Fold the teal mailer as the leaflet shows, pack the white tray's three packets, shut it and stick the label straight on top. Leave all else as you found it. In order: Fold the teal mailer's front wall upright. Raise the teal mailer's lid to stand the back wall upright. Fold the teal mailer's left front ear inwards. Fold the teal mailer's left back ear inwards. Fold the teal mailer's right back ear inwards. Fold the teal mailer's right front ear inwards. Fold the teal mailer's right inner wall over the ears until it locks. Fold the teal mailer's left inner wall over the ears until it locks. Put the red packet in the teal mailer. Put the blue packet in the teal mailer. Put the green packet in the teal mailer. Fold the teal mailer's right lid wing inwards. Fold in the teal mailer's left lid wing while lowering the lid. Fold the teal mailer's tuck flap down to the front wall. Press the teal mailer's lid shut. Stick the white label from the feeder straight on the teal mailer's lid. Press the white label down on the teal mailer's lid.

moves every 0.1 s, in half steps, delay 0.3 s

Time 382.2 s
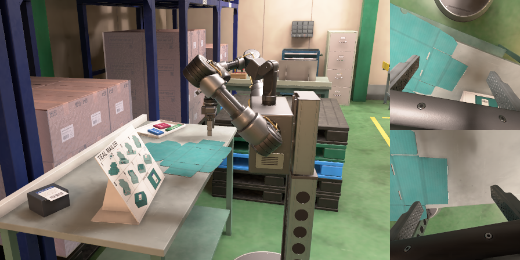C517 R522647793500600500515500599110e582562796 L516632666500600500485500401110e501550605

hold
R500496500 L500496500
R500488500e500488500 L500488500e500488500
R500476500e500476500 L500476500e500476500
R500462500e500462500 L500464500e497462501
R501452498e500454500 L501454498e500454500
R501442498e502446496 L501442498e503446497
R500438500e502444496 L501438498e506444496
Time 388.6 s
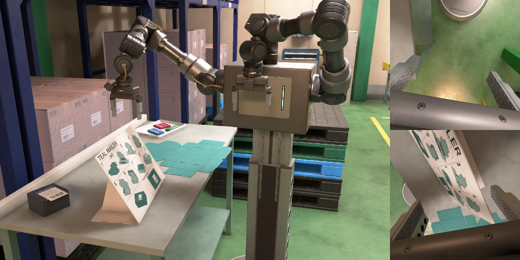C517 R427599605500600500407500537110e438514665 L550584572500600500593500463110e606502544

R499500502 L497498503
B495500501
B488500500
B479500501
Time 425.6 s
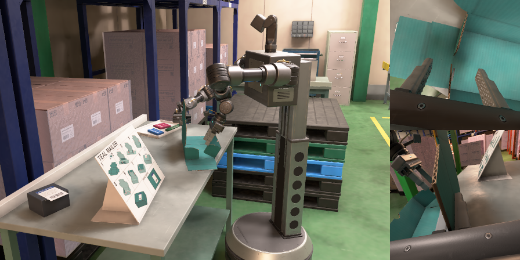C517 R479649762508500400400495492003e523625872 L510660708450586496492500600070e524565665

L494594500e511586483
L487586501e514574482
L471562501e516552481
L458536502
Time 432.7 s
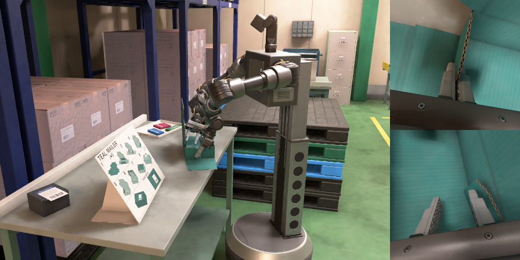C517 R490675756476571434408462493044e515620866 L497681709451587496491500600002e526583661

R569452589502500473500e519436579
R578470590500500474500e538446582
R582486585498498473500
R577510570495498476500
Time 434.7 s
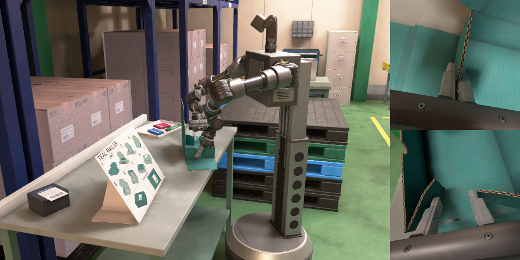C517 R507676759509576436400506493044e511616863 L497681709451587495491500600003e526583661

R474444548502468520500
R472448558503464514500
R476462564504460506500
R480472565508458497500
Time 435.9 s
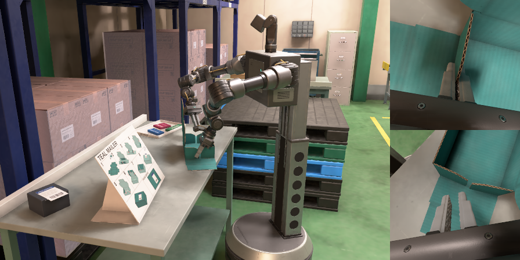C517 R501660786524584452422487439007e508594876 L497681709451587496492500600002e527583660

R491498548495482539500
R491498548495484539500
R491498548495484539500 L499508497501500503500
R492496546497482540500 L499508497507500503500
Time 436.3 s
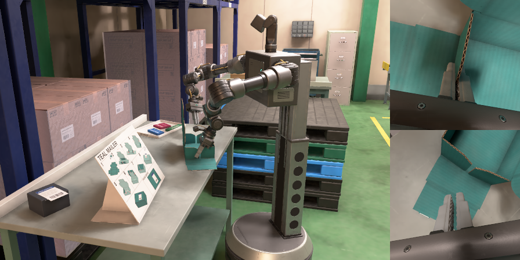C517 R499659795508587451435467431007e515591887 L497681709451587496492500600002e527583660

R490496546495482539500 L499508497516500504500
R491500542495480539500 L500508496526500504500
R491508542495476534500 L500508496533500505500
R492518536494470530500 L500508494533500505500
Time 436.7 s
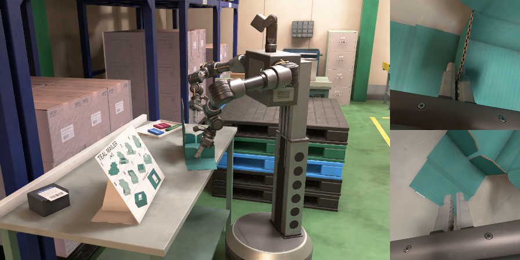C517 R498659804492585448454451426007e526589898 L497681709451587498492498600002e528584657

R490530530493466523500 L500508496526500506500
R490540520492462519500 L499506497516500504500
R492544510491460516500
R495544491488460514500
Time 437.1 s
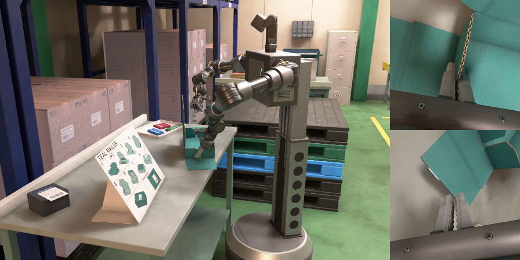C517 R496660812483580443478440423007e536588905 L497681709450585514492479598003e537586643

R500544470482464512500
R502538438475472509500
R507532414469478507500
R507522408469486502500
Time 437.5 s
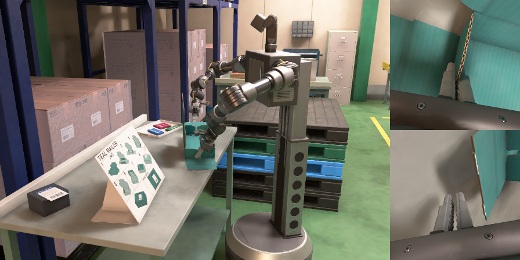C517 R495669812491573433507433426007e536593904 L497681708450585518492475597002e539587641

R505514420474492500500e478546465
R502506449483498499500
R501502477494500500500
hold
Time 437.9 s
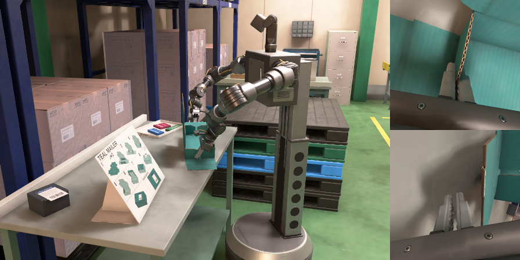C517 R496674798498561421516422440007e531603897 L497681708450585518492475597002e539587641

hold
hold
R499482497 L500508500492500503500
R499468491502500501540 L499508502484500502500e471494538
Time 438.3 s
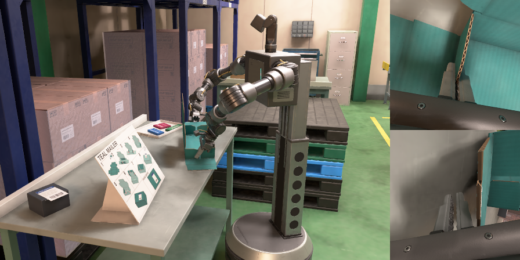C517 R497674793498557418516419444007e530604896 L497681708450585518492475597002e539587641

R499466487509502504540 L501510503474500500500e453488567
R501480481517502505540 L500510504470500500500
R502482464523504507540 L498510504468500500500
R503478445526504511539 L499508502471500501500
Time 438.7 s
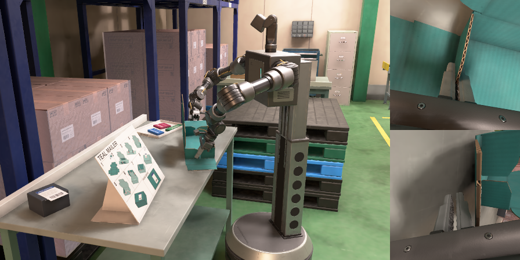C517 R497670792497560420517421441026e530602896 L497681709450586509492485599003e534585647

R505478431525504512500 L498508499
R507486425521504513500 L499508497490498503500
R508496428517504511500 L499508497
R507504429513504512500
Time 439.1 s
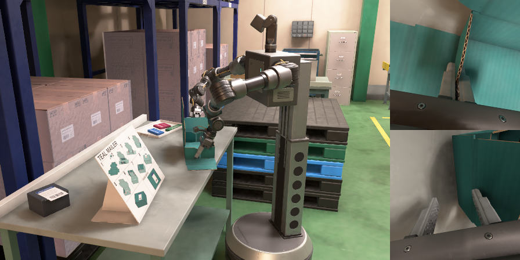C517 R497667782490571430520433429072e523602890 L497681709451587497493499600003e527583659

R510514428514504512500
R513524425517504511495e446524404
R505528446528508511500
R492526471536510513486
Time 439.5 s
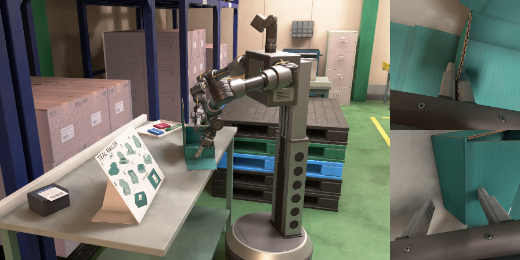C517 R499667771483576437522440423072e514607878 L497681709451587496492500600003e527583660

R481520492540514514500
R478520502540514512493
R477524504541516510500e443460364
R476526501541516510492e448444351
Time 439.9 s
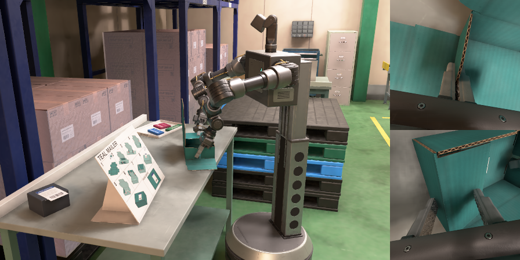C517 R498671764472586456521461410054e503606858 L497681709451587496492500600003e527583660

R477532504541518510494e458434344
R475536503539518511497e474440347
R476542505531514508500e492460378
R480540511524510505497e497472419
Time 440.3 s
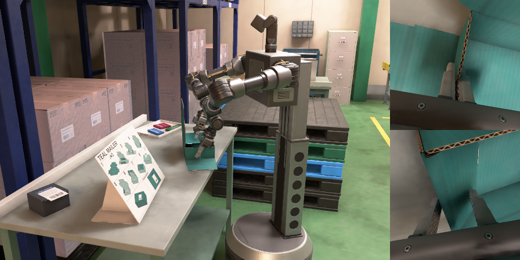C517 R495674765464591479515483403046e493596832 L497681709451587495491501600003e526583661

R487526516513506501500e498480462
R492512520506502500460e496480490
R494504521503502499460e496484505
R494500521500500500460e497480507
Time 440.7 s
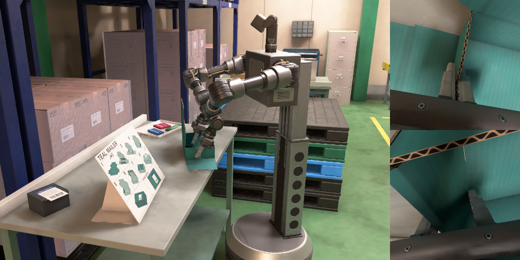C517 R492681765459591496508499400044e492590815 L497681709451587495491500600003e526583661

R495500517500500500470
R495502511503500499500
hold
hold
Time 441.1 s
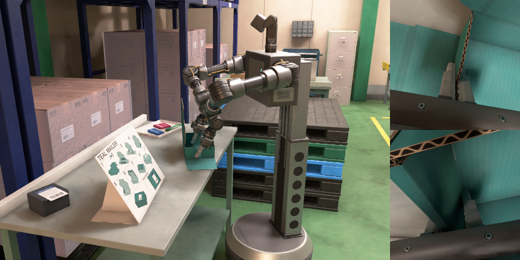C517 R491681769459591495508498400015e491587817 L497681709451587495491500600003e526583661

hold
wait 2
R498514499501500498506 L498508499498502504506
R498524499
R498534499500500500500
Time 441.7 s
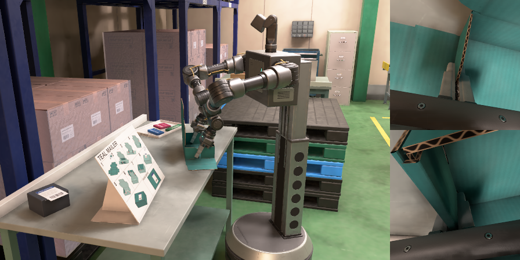C517 R491681769459591497508500400009e491586816 L497681709451587495491500600002e526583661

R496540498499500502515
R494534500500502506500
R492530499500502511500 L498508499501500503540
R488528502504504517500e509522463 L498508499501500503540
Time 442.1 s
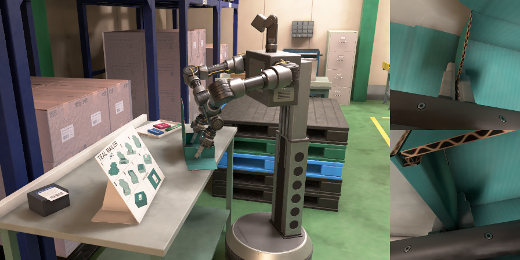C517 R491682769460592497508500400017e491588817 L497681709451587495492501600003e526583661

R488528504509506521500e512518438 L501504498499500502527
R484528507514510523500e514514419 L512488496498502504500
R485528505514512525500e519518412 L524466495
R486528503510510523500 L535440488504502500500
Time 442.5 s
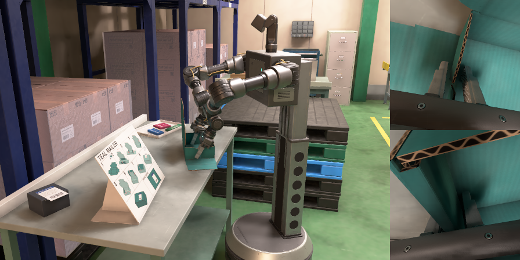C517 R491682770459591498508502400025e491587815 L497681709451587496492500600044e526583660

R487528499 L541424480511504494500
R491516496499506513500e508506464 L537426468519508486500
R493504495495504507500e503484477 L527434455525510482500
R493502495e500484478 L512450438530512480500
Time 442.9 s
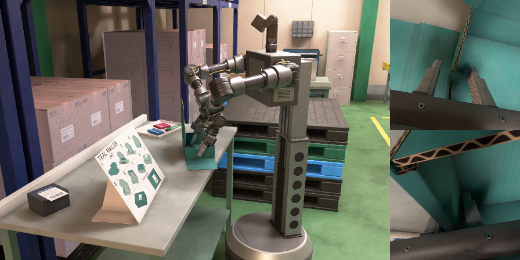C517 R491682771456590503506507400025e492585809 L504672708452587498493498600044e527576656

R495502496499502508500 L504464426532512481500
L497474417534512481500
L493478417533512483500
L490484425529510486500
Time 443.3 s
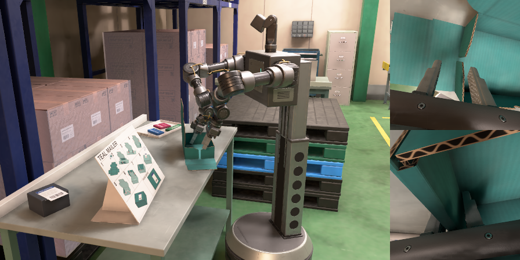C517 R490681770457590501506504400025e492581808 L508662700461591514498484599044e545569632

L493488439522508488500
L496494462514504493500
L497498486
hold
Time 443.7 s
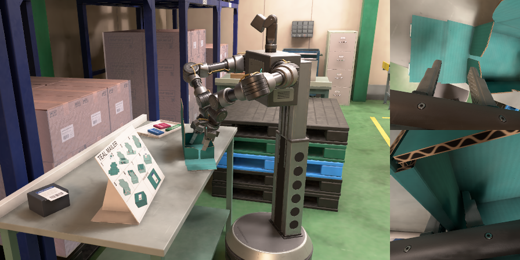C517 R490681770456590501506504400025e492581807 L507658683473589536502463593044e563569617

hold
R500506500
hold
R500506500499500502476 L500500496501500498466
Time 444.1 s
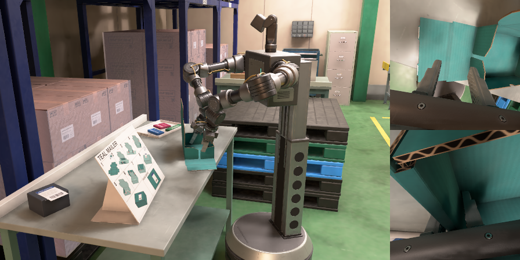C517 R490681770456590501505504400025e492581807 L506658682474589538503461592044e565569616

R503506499494498498500 L499502480506502496500
R506504496492496493500 L500502459512502492500e523500486
R505504498494496493500 L499506435520502489500e532500481
R503504499497498497500 L499508424525502486500
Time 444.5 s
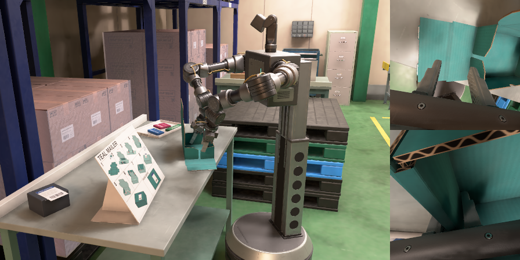C517 R490681769457590500506503400011e492581808 L506658681476589539503460592043e566569616

R503504499493498497500 L500524431527494487500
R504504502484500496500 L501538451526486489500
R504506502474500496500 L502544473521482491500
R502506505467500495500 L499538487515484495500
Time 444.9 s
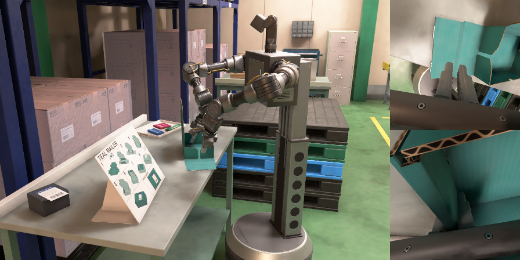C517 R491681769458591495508498400009e491581813 L506660667482583554498445584009e571571613

R502504505468500493500 L500522496510490497500
R501504507474500494500
R501504503484500496500
R502504501493500497500 L498502499
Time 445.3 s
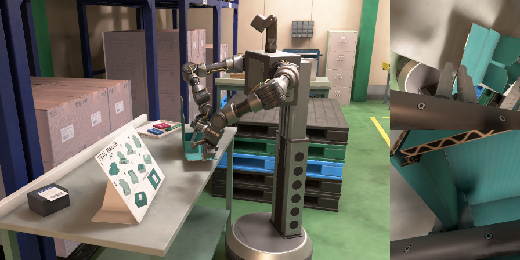C517 R491681770459589480508481402009e490584829 L507667664480578559489438578009e574577612

hold
hold
hold
L500508511503506503500
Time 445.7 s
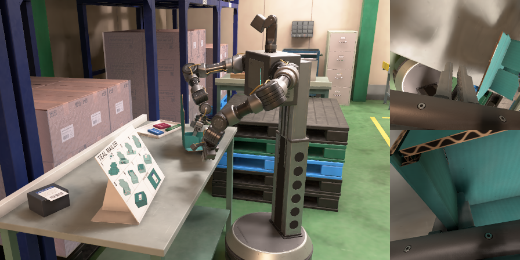C517 R491681770460588474508474404009e491586837 L507667664480578560489437577009e574577612

L500516522508512506500
L498528536514518508500
L496530548520522510500
L494530567524520510500
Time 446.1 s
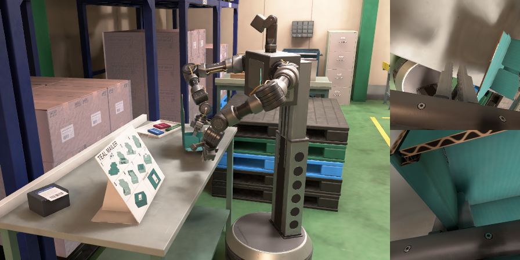C517 R491681770460588474508474404009e491586837 L507668666481575563494435576009e573579613

L493522581527514507500
L495516582526508504500
L495506569523504503500
R501504498508500497500 L497486544
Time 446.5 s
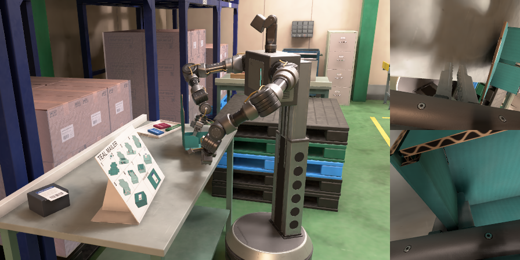C517 R491681770460588474508475404009e491586837 L506673677485565574505426567009e568587617

R502504496516500498500 L498468527504500502540
R502506496527500498500 L498468516490498503540
R502506494532500500500e495480390 L499480519481496503540
R502506496532500500500 L497484533474496505540
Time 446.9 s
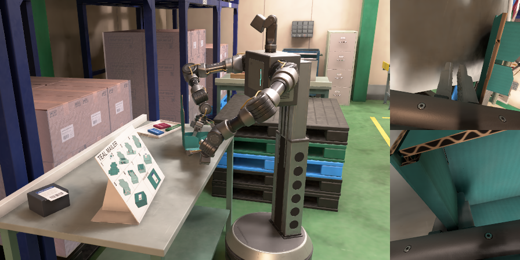C517 R491681770460589477507478403009e491585832 L505671687486558581507419559009e566591618

R501504498528500501500 L496480552474496506540
R500504500520502499500 L496480568475496509529e469472513
L494484578477496510500e461482521
L496494572481496510500e459494526
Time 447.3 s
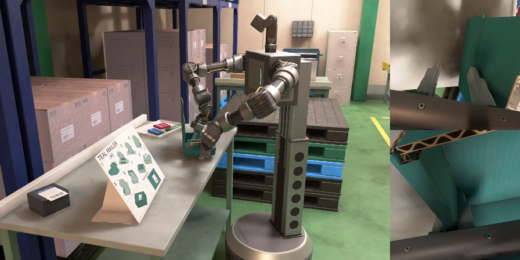C517 R491681769459591492508495400009e490582816 L504668692482568571508429570057e565586618

L498504568485496509500e463508528
L501516572487496510500e458514535
L501524576483496510496e447518545
R502504494 L496526552473492508500
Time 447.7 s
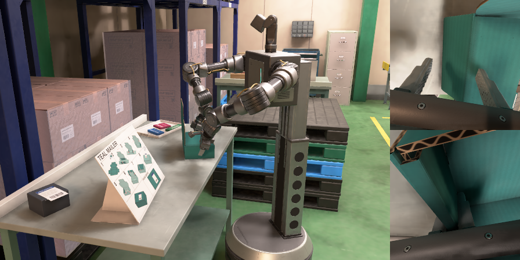C517 R491681770459591496508499400009e491581813 L504666707475576560510440580071e558584622

L489524528465490507486
L481520505458486507500
L479520498458486507493
L478524495459484505500
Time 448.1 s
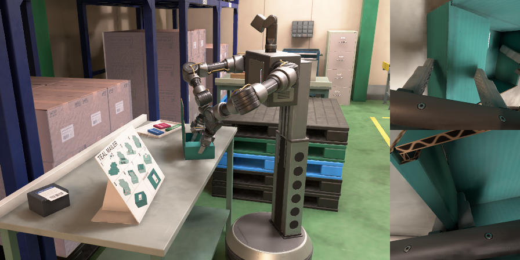C517 R491681770459591498507501400009e491581812 L503670715468584544508456589058e548585631

L477526497459484505492
L476534495459484505500
L477538497461484506500
L479542494470486505500
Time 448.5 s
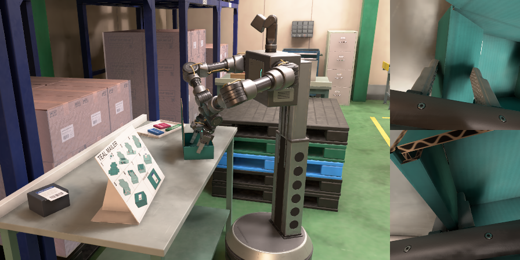C517 R491681770459591498506501400009e491581812 L499674714462591517500482598045e535581644

L484540491480490502497
L489530485489494500500
L494518478496498498460
L499506476498500499460
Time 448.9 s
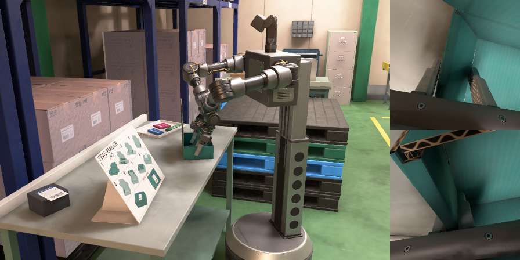C517 R491681770459591498506500400009e491581811 L496680713459591498493499600042e526583661

L499502480500500500490
L500502485496500498490
L497504490496498498490
L498502495496498498478
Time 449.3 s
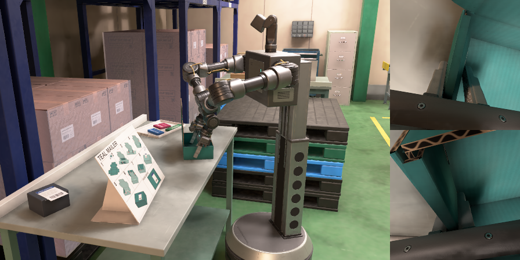C517 R491681769459591497506500400009e491581812 L496681710459591498493499600022e527584659

hold
hold
hold
hold
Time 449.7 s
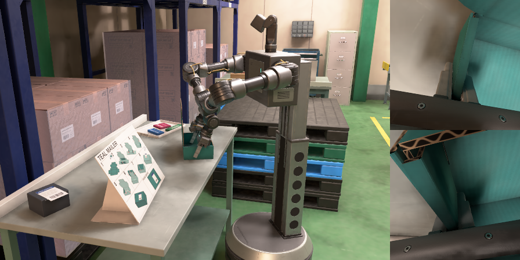C517 R491681769459591498506501400009e491581812 L496681709459591497493500600009e527583658

hold
R502504496498498499506 L498512499500498500506e498502506
L498522499
L498532499
R502504496500498500515 L496538500499498502515
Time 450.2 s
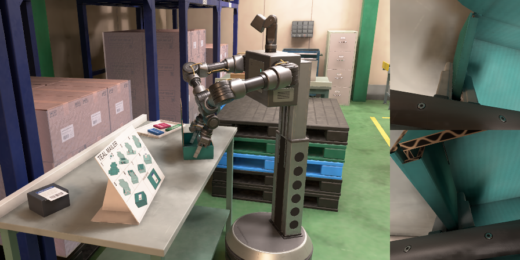C517 R491681769459591497506500400009e491581812 L496681709459591497493500600009e527583659

L494534498498498506500
R498498499 L492530499497498512500
R497476501 L491530496492496514500
R498448499501500498500 L490528494489494517500
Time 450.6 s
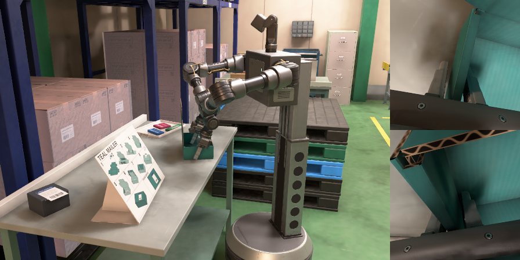C517 R491682769459591497507500400024e491582812 L496682709461592497493500600024e527584659

R510418497500500494500 L488528493485490520500
R524404505500500489540e496402498 L485528494484490524500
R529410529501500487540e498398521
R523430559501500487540 L489530500
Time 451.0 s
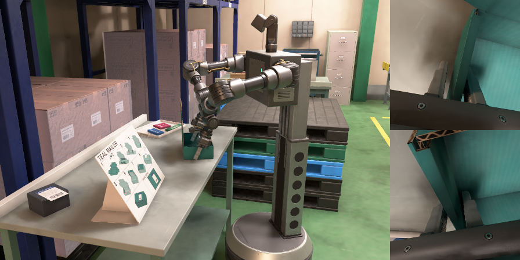C517 R493671769460592497507500400024e490575812 L496682708458590491491506599024e526584662

R510460591503500488540 L492518503500494511500
R500482610502500490540 L495504507507498505532
R494496621501498492536 L496496509510500502500
R489498621500498494500 L500492506511502500500
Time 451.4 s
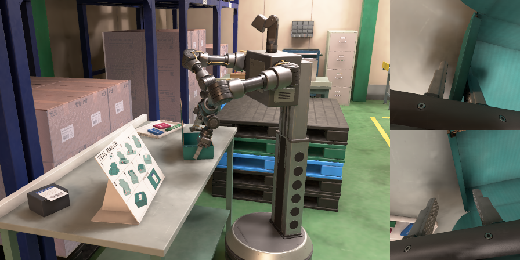C517 R497659781467594497508500400079e490560820 L496682708458590490491507599024e525584664

R479500615502494496500e531504662 L503494503509502499500
R465502611502490496500e546504662
R447504604502482496500 L502498501
R432506598502478496500
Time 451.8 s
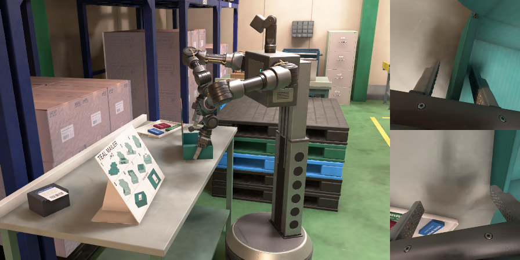C517 R494658803470595497510500401107e492560848 L495681709460592497493500600056e527583659

R421506588502476496500
R418508585502474496500
R415506582502474496500e546506566
R415506582502474496500e538502550
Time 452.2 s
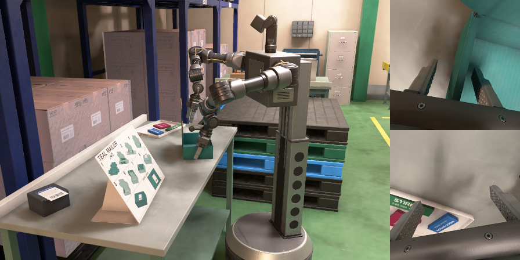C517 R482659820474596494523500403107e504562876 L495680709459591497492500600056e527583659

R415506582501474498500e526500532
R417508583501472498500
R415506582503472499500
R417506583503474497500e498518499
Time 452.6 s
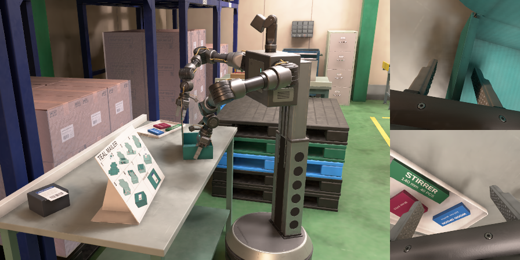C517 R468660834477597491537500407107e511563886 L496680709459591497492500600056e527583659

R417506581503474497500
R419508581502474496500
R427506572501478498500
R442504556503482499500
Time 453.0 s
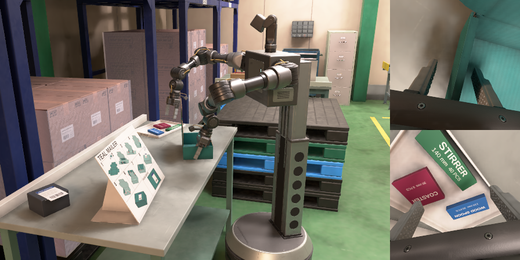C517 R452662849481598488553500415107e511565886 L496681709459591497492500600056e527584659

R467502534502490501500
hold
R499500502
hold
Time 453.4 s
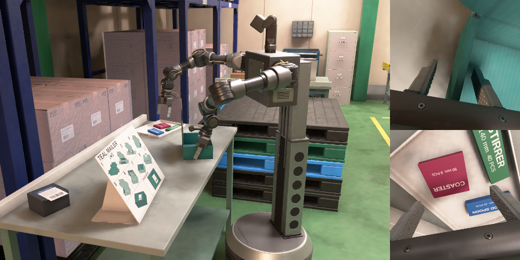C517 R440663860484598487563500422107e507567881 L495681709459591497492500600056e527583659

hold
R497528503
R493556506
R495582507
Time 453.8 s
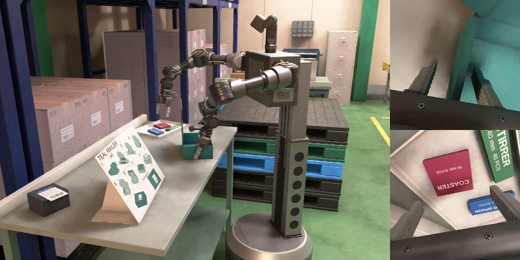C517 R440663861484598487563500422107e507567881 L496680709459591497492500600056e527583659

R494584504
R497576503
R499558502
R500532500
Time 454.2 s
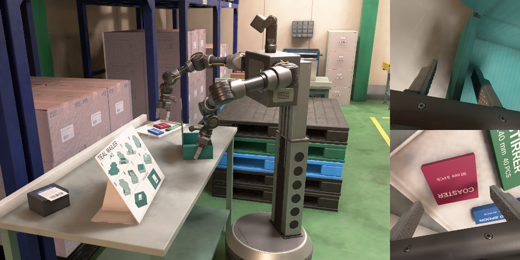C517 R439675861484598487563500422107e505575877 L496681709459591497492500600056e527583659

hold
hold
R502498501500502500497
hold
